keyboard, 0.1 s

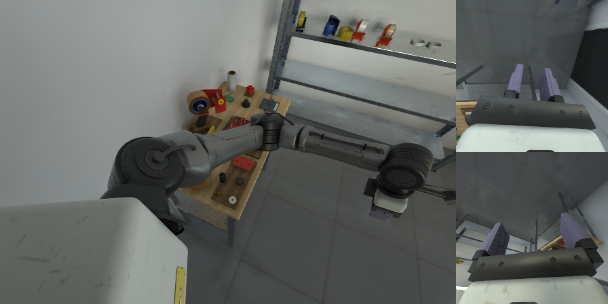R 447 366 -206, 6 99 10, -97 8 -23, 94. L 407 498 171, 23 95 -19, -54 -3 -84, 32. Base. Head 86 54. Camera 789, 0 81 58, 100 0 0

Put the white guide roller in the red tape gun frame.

L> a4 f1 w11 e1 l1
